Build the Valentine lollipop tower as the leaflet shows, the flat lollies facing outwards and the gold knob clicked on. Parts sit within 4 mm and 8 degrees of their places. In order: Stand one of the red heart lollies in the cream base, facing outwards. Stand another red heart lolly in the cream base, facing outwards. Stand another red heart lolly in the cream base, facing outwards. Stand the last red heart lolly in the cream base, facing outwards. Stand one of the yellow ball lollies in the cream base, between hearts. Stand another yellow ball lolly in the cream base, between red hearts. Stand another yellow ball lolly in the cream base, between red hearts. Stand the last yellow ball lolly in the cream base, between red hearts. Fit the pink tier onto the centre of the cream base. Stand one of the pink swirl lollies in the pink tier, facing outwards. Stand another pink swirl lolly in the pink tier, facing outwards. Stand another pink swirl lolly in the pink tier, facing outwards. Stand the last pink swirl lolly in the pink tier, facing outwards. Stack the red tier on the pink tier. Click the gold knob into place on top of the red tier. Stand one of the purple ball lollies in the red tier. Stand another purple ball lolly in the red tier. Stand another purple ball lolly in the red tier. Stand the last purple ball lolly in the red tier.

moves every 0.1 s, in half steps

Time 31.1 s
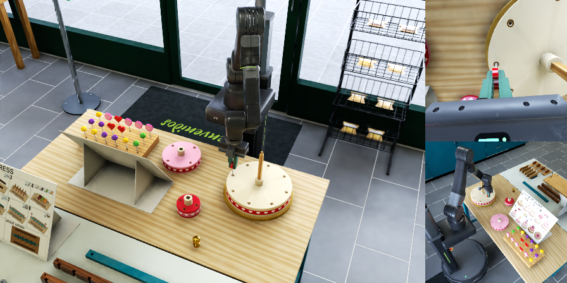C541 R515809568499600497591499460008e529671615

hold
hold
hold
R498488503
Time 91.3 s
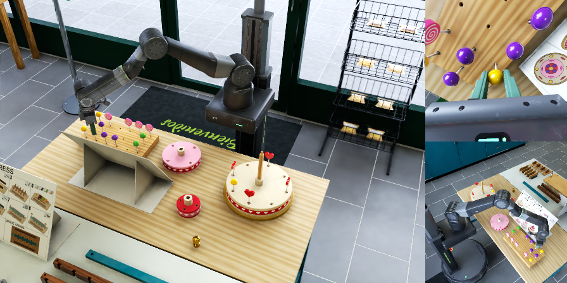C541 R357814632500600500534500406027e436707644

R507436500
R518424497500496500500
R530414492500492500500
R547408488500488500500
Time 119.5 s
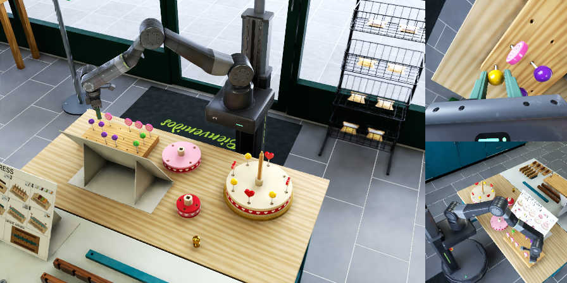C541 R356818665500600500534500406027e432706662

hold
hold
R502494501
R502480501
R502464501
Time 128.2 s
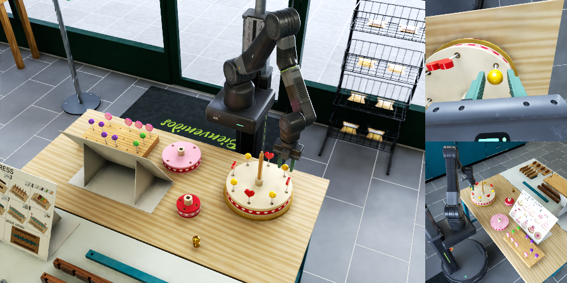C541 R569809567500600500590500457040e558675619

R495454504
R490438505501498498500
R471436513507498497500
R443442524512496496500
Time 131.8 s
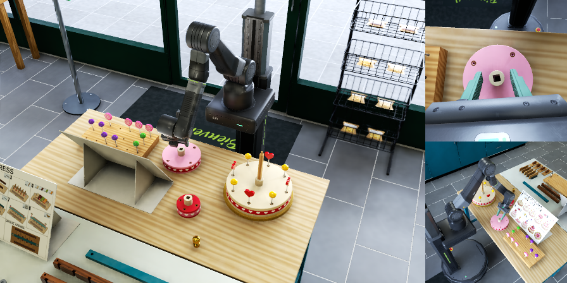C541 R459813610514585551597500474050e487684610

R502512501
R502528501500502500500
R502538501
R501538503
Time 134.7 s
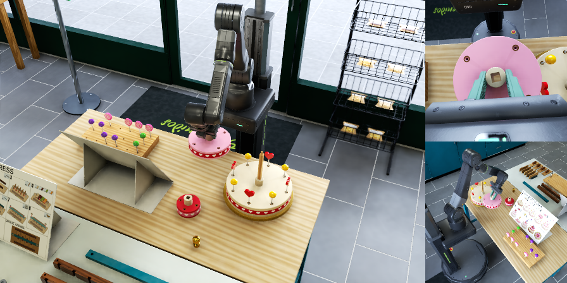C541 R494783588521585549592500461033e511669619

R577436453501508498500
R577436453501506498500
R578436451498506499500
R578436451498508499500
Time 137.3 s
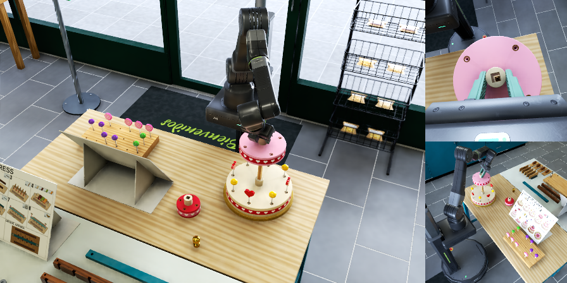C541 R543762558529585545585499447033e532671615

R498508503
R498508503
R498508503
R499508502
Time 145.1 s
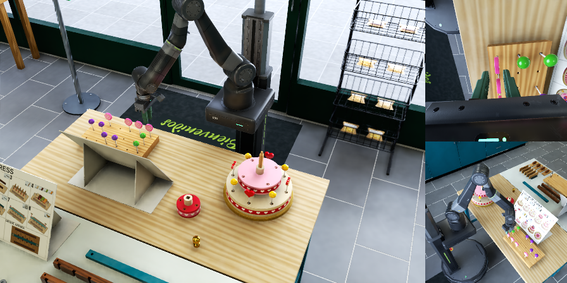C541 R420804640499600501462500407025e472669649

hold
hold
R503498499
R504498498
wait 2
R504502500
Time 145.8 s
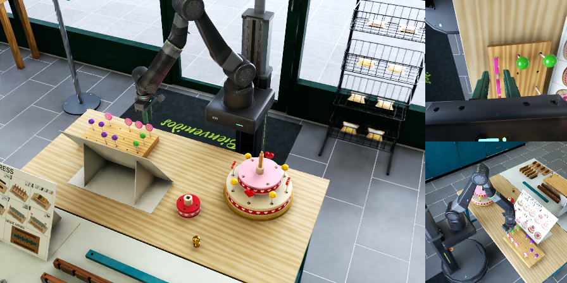C541 R420804640499600501462500407025e472669649

R505514499
R504526498498500499500
R502538497
R502542497
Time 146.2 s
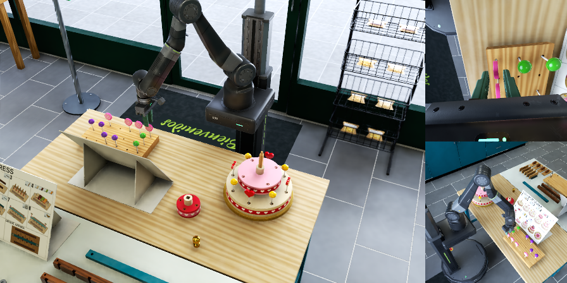C541 R420808639500600500462500407025e468672647

R504538498
R504530500
R503516502
hold
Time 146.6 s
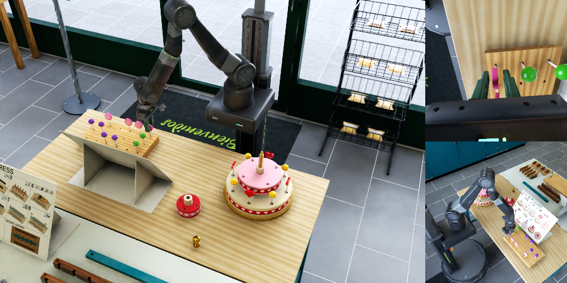C541 R420817639500600500462500407025e464676644

hold
R503498499500500500475
hold
hold
hold
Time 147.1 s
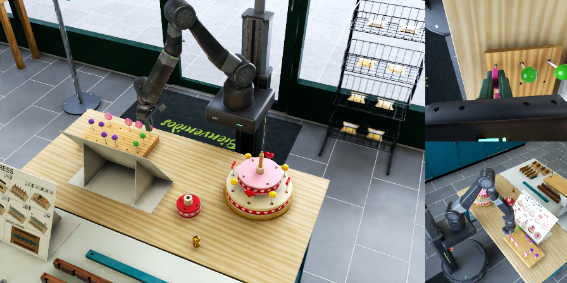C541 R420817639500600500462500407008e464676644

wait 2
R502496501
R502482501
R503464499
R505448499
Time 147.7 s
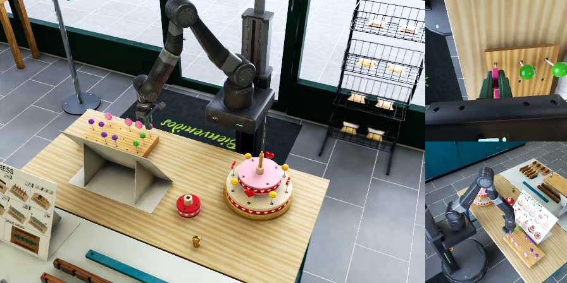C541 R420814639500600500462500407008e466674646

R515442495500498500500
R543454479500492500500
R572468462500488500500
R588474450499484502500
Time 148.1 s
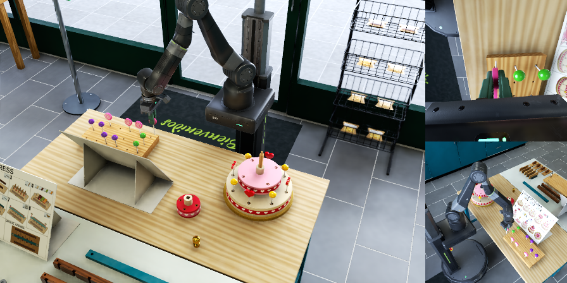C541 R426804636500600500466500406008e478667647

R595474447499482502500
R596474448500482500500
R596474448500482500500
R596474448500482500500
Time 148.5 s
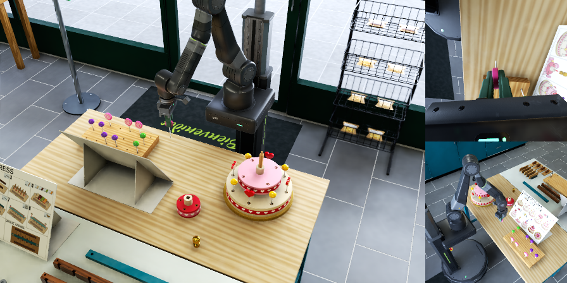C541 R449798623498600500480500402008e494661645

R597474446498482499500
R597474446498484499500
R597474446498484499500
R596476448500482500500
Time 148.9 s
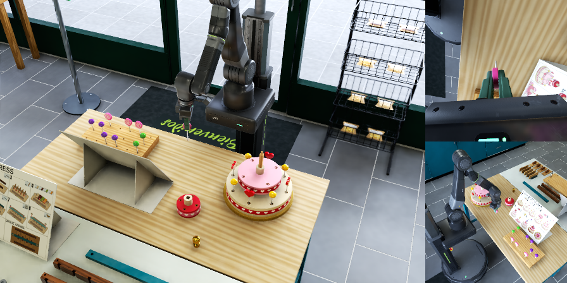C541 R470792611498600500493500400008e508657647

R595476447500482500500
R596474445499482497500
R596474445499482497500
R596474445498482499500
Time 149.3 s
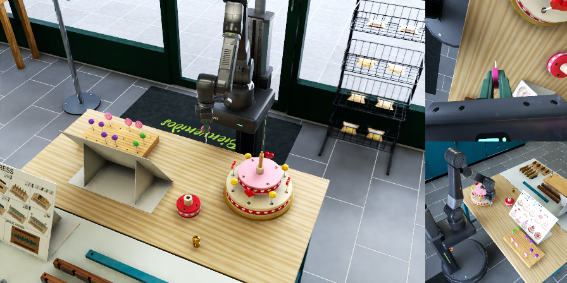C541 R488788601498600500505500400008e519655649

R596474445500482500500
R596474445500482500500
R594476444498482499500
R594476444498482499500
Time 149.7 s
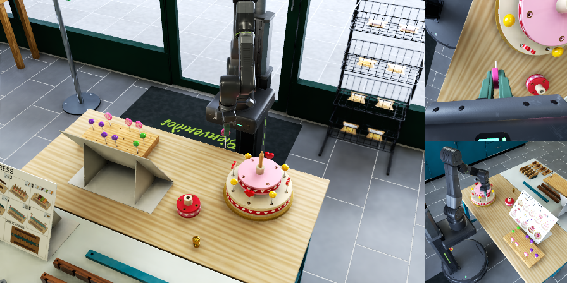C541 R511782588496600499520500402008e526655649

R595474447501482498500
R592476448501484498500
R585480451498484499500
R565492462498488499500
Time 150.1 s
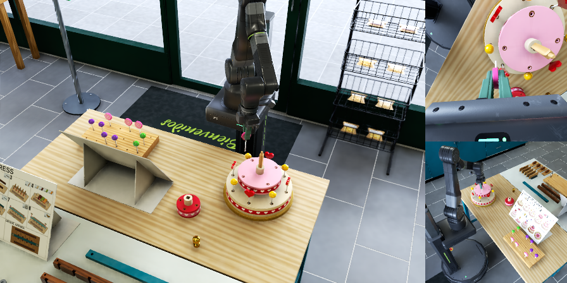C541 R530777577496600499532500405008e532656646

R540504475500492500500
R519506488
hold
hold
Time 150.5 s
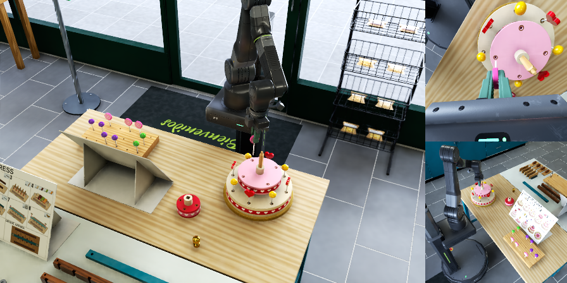C541 R536778573496600499536500407008e535657643

hold
hold
hold
R495500501
hold
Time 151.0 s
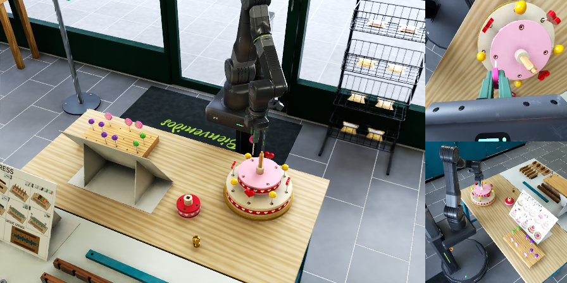C541 R536778573496600499536500407008e535657643

hold
hold
R498512503499500497500
R498526503500500496500
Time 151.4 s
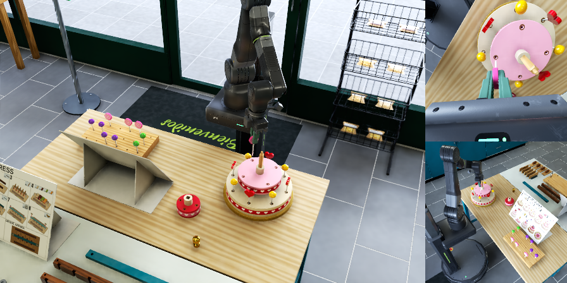C541 R536779573497600499536500407008e535658642

R498530503
R499526502
R499524502
R499524502499500497500
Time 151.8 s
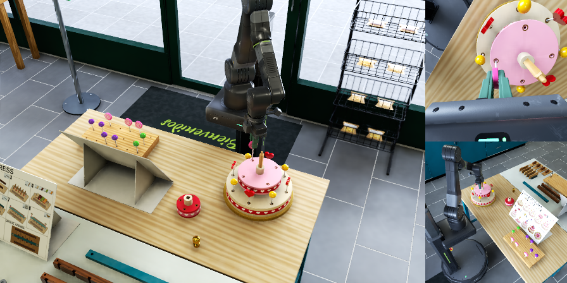C541 R535786573498600499536500407008e536659638

R499524502
R499524502
R499524502
R499522502
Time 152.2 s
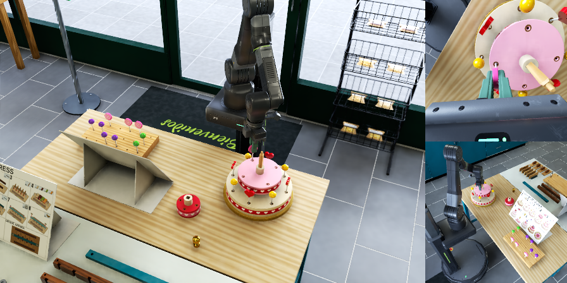C541 R535791573499600499536499407008e536661634

R499514502
hold
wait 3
R499498502500500500518
hold
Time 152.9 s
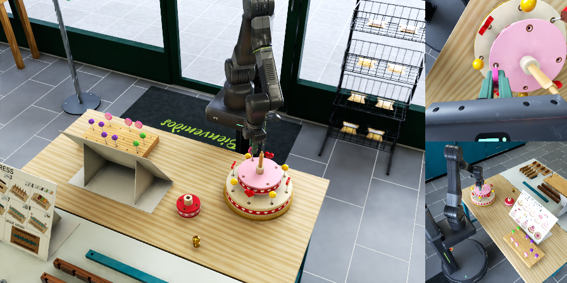C541 R535792573499600499536499407008e537662632

hold
hold
hold
hold
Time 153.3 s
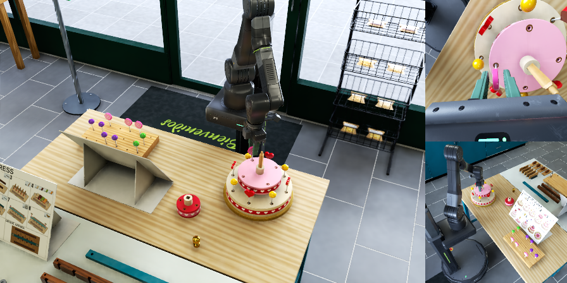C541 R535792573499600499536499407026e537662632

R498496503
R498482503
R499466502
R496448502500502500500
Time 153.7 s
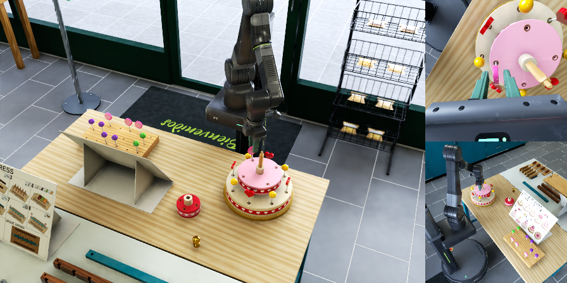C541 R535787573499600499536499407026e536660635

R487438506500506500500
R459440515500510500500
R430452523500512500500
R410476530500514500500
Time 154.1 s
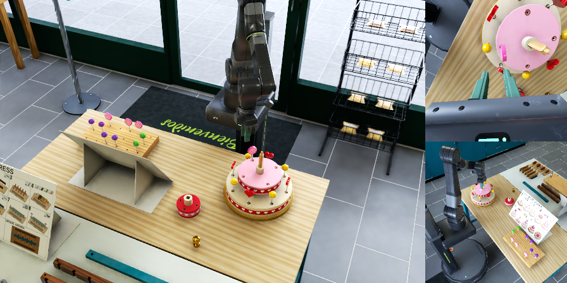C541 R525776577500600499528499404026e531656646

R401498534500516500500
R396512533502516501500
R397518532502514501500
R399522533501514503500
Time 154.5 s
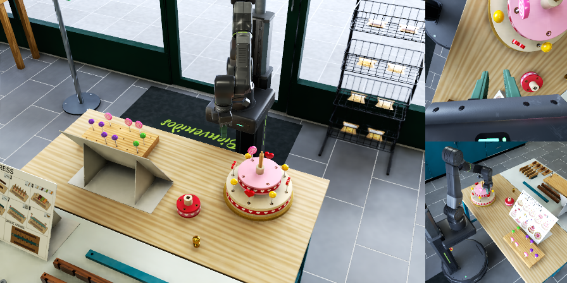C541 R503779584500600500517500402026e524655648

R399522533499514502500
R400520535500514500500
R400520535500516500500
R401520536501516503500
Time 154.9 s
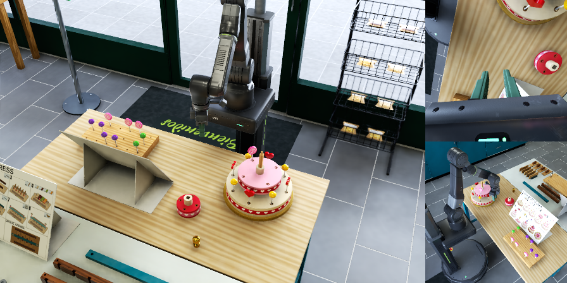C541 R484782590500600499507499400026e516656645

R402520539501514503500
R403520545502514501500
R406522551502514501500
R409522555499514502500
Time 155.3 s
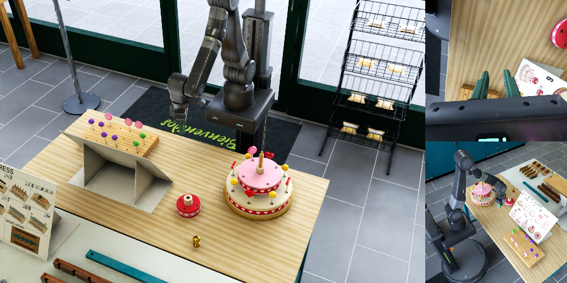C541 R460787601500600500495500400026e506658643

R413520560499516502500
R415520563502516501500
R418520567502514501500
R419520568501514503500
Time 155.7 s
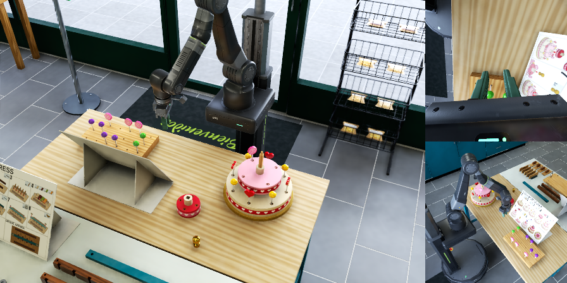C541 R442792615500600500484500401026e494661644

R421520569501514503500
R421520569502516501500
R421520569500516500500
R419520568500514500500
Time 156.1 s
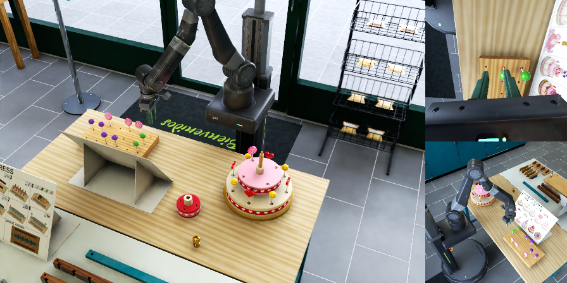C541 R425796630500600499473500404026e482665647

R421520569502514501500
R425522567502514501500
R433524560501512503500
R454528542501510503500
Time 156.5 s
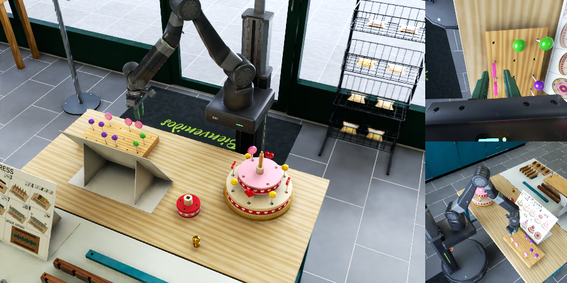C541 R409801643500600500464500407026e469670652

R476526521
R493516508
R499504502
R502500501500500500500
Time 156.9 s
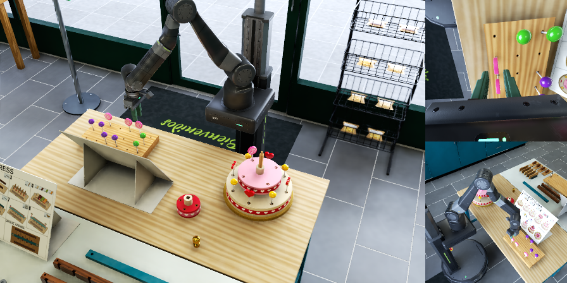C541 R407804645500600500463500407026e465673652

hold
hold
R503512499
R505528499
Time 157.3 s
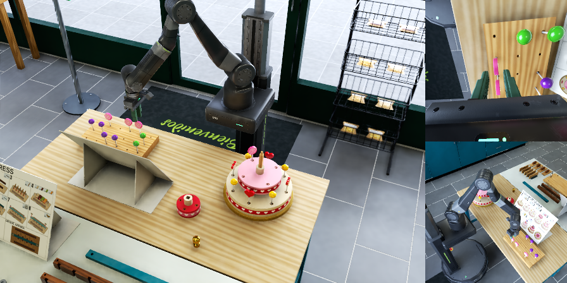C541 R407806645500600500462500407026e464674652

R507540497
R504542498500502500500
R503538499
R502530501500500500500
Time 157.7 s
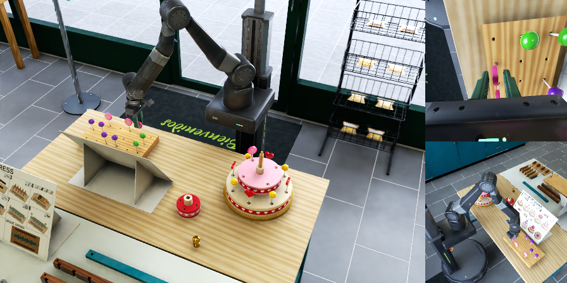C541 R407814644500600500462500408026e459679649

R502516501
hold
R503498499
R503498499500500500474
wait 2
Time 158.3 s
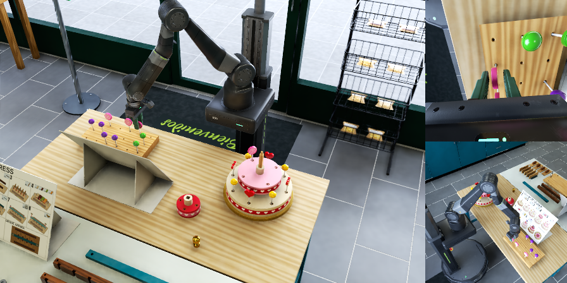C541 R407817644500600500462500407026e457680648

hold
hold
hold
R502496501
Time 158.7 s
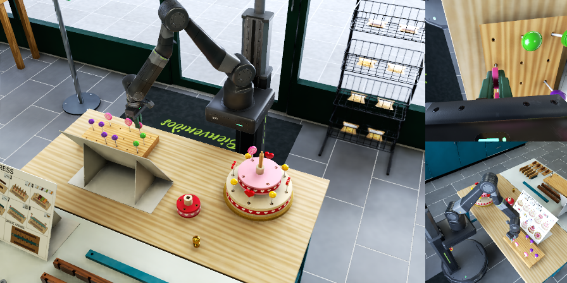C541 R407817644500600500462500407008e457680648

R502482501
R503464502
R505450499
R513444494
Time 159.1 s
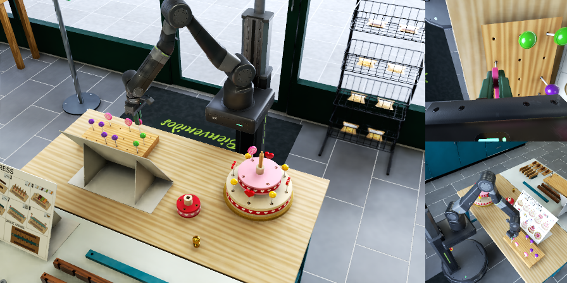C541 R407810644500600500462500408008e461676650

R539454474500494500500
R564468455500490500500
R582474442500488500500
R587476436500488500500
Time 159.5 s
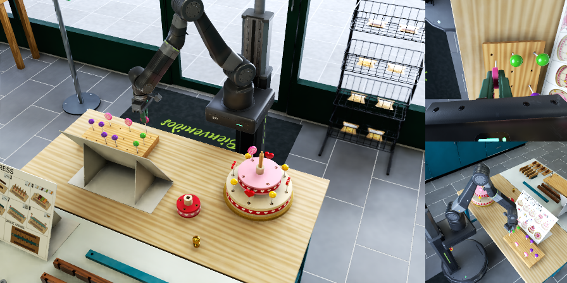C541 R417803637500600500467500406008e473669648

R589476437498486499500
R589476437498486499500
R589476437500486500500
R589478437500488500500
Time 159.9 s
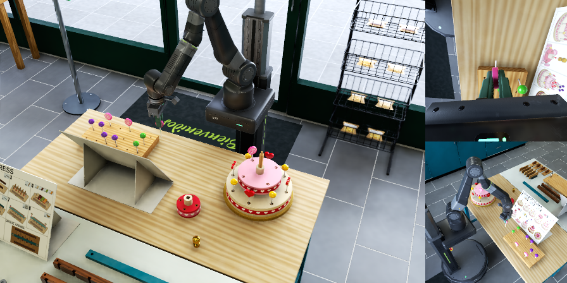C541 R438797621499600501478500403008e488663644

R589478437498488499500
R589476437498486499500
R587476436498486499500
R589476437500486500500
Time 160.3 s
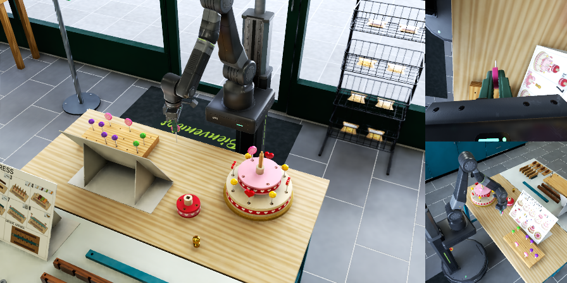C541 R457792607499600500487500401008e501660642

R589476437500486500500
R588476434498488499500
R587478436498488499500
R587478436498486499500
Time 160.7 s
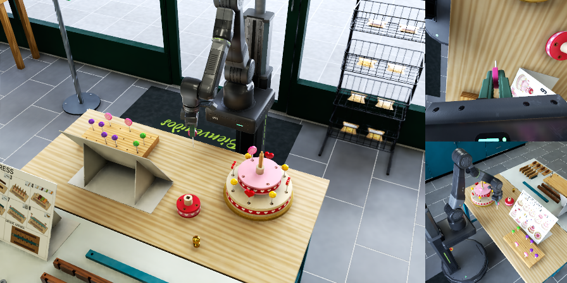C541 R474788595498600500496500400008e512658642

R587476436498486499500
R587476436499486497500
R587476436501486498500
R588476434500488500500
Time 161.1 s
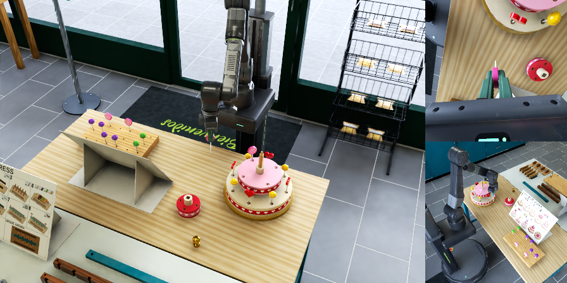C541 R495783580498600500508500400008e520658640

R588476434498488499500
R587478436498486499500
R587478436500486500500
R587476436500486500500
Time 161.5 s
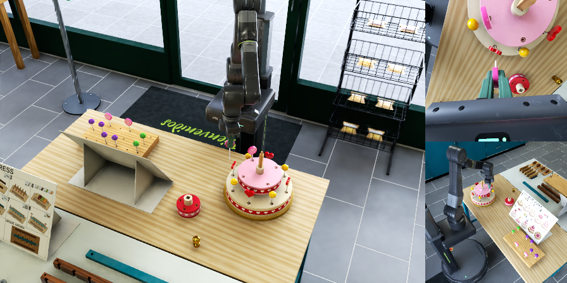C541 R514778565497600500517500402008e527660635

R586476438498488499500
R586476438498488499500
R586478438498486499500
R585482437500486500500
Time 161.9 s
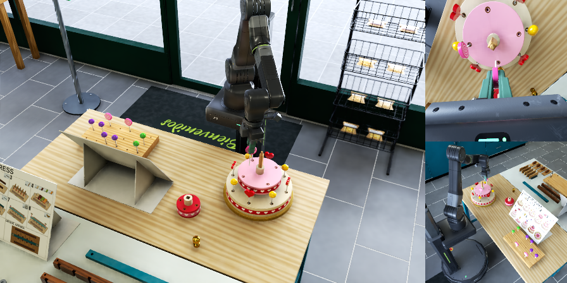C541 R533773551497600499527500404008e535663629

R583496440500488500500
R574510446498488499500
R547524468498492499500
R518530490
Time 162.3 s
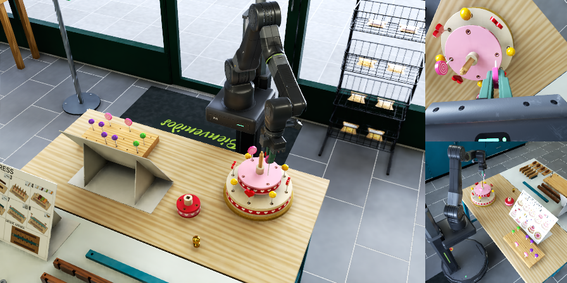C541 R548775540497600499535501406008e542669620

R500520500
hold
hold
R498498503500498500500
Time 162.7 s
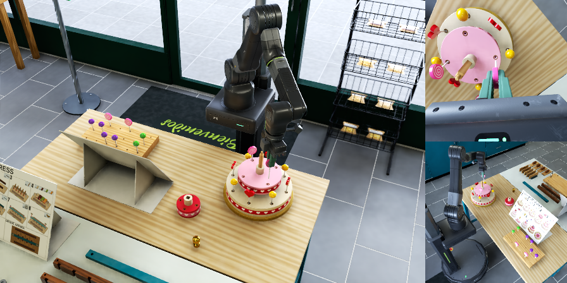C541 R549778539497600499535500406008e543670619

hold
R499498502500500500500
R499500502
R498512503
